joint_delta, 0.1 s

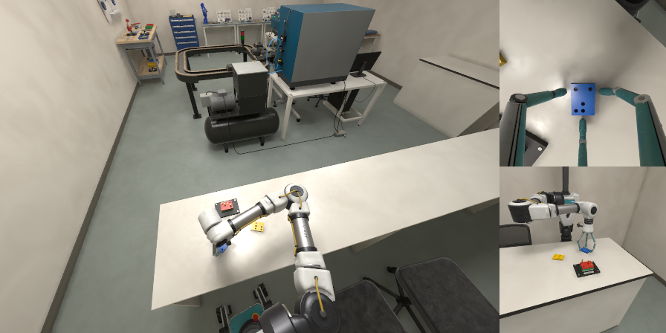R joints 94 30 -88 129 90 -92 11, 446 -2 19, -1 0 -100, 3 100 0, 76, tips 0 -44 199, 38 22 200, -39 23 200. Torso joints 269. Camera 143 -37 945, 59 -26 -76, -41 -91 0

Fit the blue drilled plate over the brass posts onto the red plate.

R494501495501490504500491t500505500i497497500m504497500
